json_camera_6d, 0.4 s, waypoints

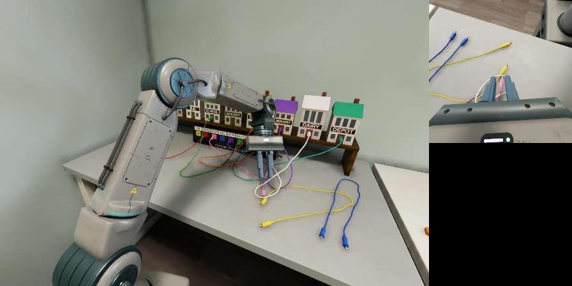R 162 99 609, 0 98 -18, -100 0 -2, 18. Base. Camera 430, 1 -90 -43
{"arm": {"position": [0.162, 0.099, 0.609], "rotation": [0.017, -0.176, -0.984, -1.000, 0.000, -0.018], "gripper": 0.018}, "base": [0.000, 0.000, 0.000]}

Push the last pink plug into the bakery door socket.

{"arm": {"position": [0.164, 0.121, 0.620], "rotation": [-0.186, -0.173, -0.967, -0.973, -0.106, 0.206], "gripper": 0.018}, "base": [0.000, 0.000, 0.000]}
